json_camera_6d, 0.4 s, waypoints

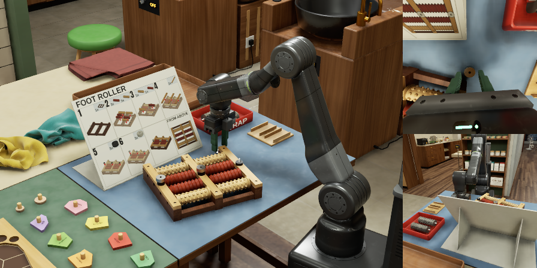R 63 39 2263, 0 87 48, 68 -35 64, 40. Base. Camera 1168, -1 -88 -48
{"arm": {"position": [0.063, 0.039, 2.263], "rotation": [-0.730, -0.331, 0.598, 0.683, -0.354, 0.639], "gripper": 0.040}, "base": [0.000, 0.000, 0.000]}

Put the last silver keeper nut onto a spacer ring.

{"arm": {"position": [0.063, 0.061, 2.275], "rotation": [-0.721, -0.332, 0.608, 0.693, -0.350, 0.631], "gripper": 0.017}, "base": [0.000, 0.000, 0.000]}
